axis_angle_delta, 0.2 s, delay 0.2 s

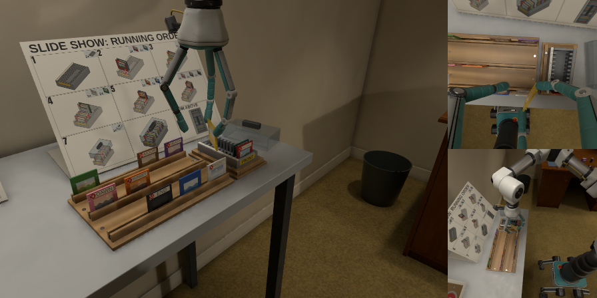R 545 -115 130, 4 0 -100, -49 -87 -2, 56, tips 0 -34 200, 30 17 199, -30 17 200. Base. Camera 153 262 350, 60 -67 -45, -75 -67 0

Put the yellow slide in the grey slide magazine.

position: 1.4 -7.8 -0.2; rotation: 0.06 -0.07 -1.00 46.3; gripper: 4.1; thumb: 0.0 0.0 0.0; index: -0.3 -0.1 0.0; middle: 0.4 0.0 0.0
